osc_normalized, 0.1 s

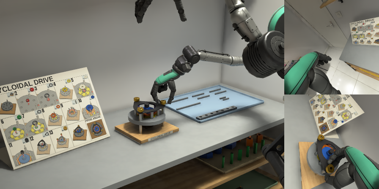R 490 -323 934, 1 -1 -100, 100 -9 1, 29, tips 14 24 124, 24 68 125, 5 68 125, -10 43 57, -22 41 51. L 540 188 1366, 0 0 -100, -100 0 0, 96, tips 15 12 123, 21 -106 124, 4 -106 125, -13 -107 122, -28 -104 102. Base. Camera 624 1385 1572, -3 -94 -34, -100 3 0

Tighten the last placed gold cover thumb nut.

[0.002, 0.000, -0.001, -0.001, 0.003, 0.309, 0.39, 0.006, 0.006, 0.000, -0.006, 0.001, 0.000, 0.006, 0.000, 0.000, 0.000, 0.003, 0.011, 0.002, -0.003, 0.010, 0.000, 0.000, 0.000, 0.000, 0.000, 0.000, -1.00, 0.000, 0.000, 0.000, 0.000, 0.000, 0.000, 0.000, 0.000, 0.000, 0.000, 0.000, 0.000, 0.000, 0.000, 0.000, 0.000, 0.000, 0.000]
